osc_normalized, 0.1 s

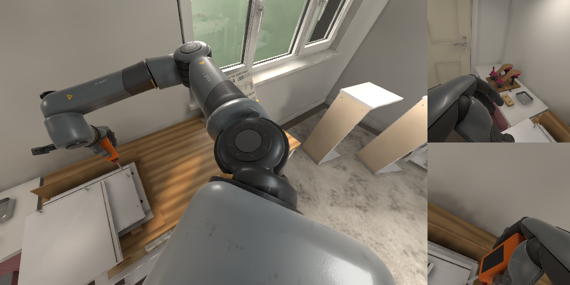R 604 -206 1037, 6 2 -100, 73 -68 4, 35, tips 5 22 122, 26 70 124, 6 76 125, -14 68 121. L 522 169 1137, 52 -48 -71, -68 -74 0, 49, tips 17 -14 124, 27 -80 125, 6 -80 125, -16 -81 121. Base. Head -64 49. Camera 85 -70 1485, 28 -59 -76, -90 -43 0

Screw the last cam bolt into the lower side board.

[-0.026, -0.038, 0.037, 0.001, 0.001, -0.014, 0.58, 0.000, 0.000, 0.000, 0.000, 0.000, 0.000, 0.000, 0.000, 0.000, 0.000, 0.000, 0.000, 0.000, 0.000, 0.000, 0.000, 0.000, 0.000, -0.02, 0.000, 0.000, 0.000, 0.000, 0.000, 0.000, 0.000, 0.000, 0.000, 0.000, 0.000, 0.000, 0.000, 0.000, 0.000, 0.000, 0.000]
